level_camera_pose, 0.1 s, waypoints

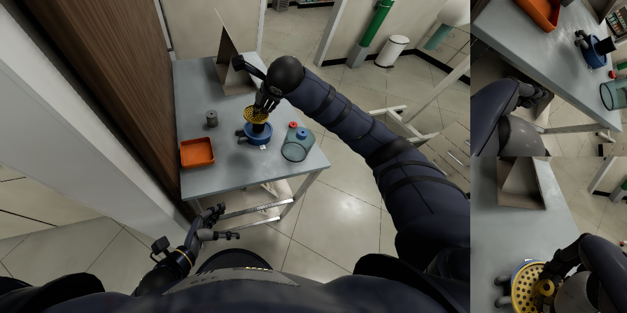R 71 377 455, -25 96 9, 31 0 95, 15, tips 15 29 124, 21 59 126, 4 59 125, -13 53 122, -28 55 109. L -21 518 137, 93 17 33, 37 -43 -82, 96, tips 15 12 123, 21 -106 124, 4 -106 125, -13 -107 122, -28 -104 102. Camera 572, 0 82 57, 100 0 0
R518594364475596509531500595015t500500500i500500500m500500500r500500500l500500500 L495629284593517533537457418096t500500500i500500500m500500500r500500500l500500500

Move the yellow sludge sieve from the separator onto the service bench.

R511606349475597508529500596000t502510497i500493498m500498499 L495629284593517534538457418096
